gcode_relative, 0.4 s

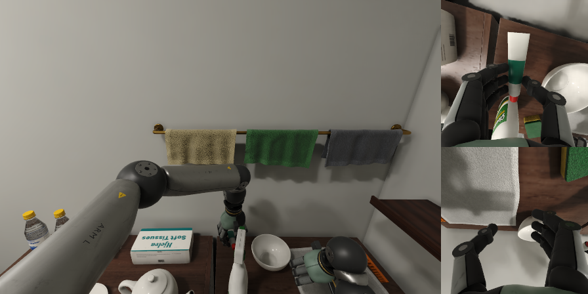R 614 -136 116, 45 11 -89, -37 93 -7, 60, tips 0 -40 145, 23 38 146, 0 38 146, -23 38 146. L 683 134 110, 12 5 -99, 42 -91 1, 21, tips 0 21 145, 23 -18 146, 0 -18 146, -23 -16 147. Base. Head 16 20. Camera 146 26 691, 90 26 -34, 28 -96 0

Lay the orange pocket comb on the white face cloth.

T1 G91 G1 X-1.5 Y1.4 Z-1.3 A0.8 B0.6 C-1.7 S60.7
T2 G91 G1 X0.0 Y0.0 Z0.0 A0.0 B0.0 C0.0 S6.6
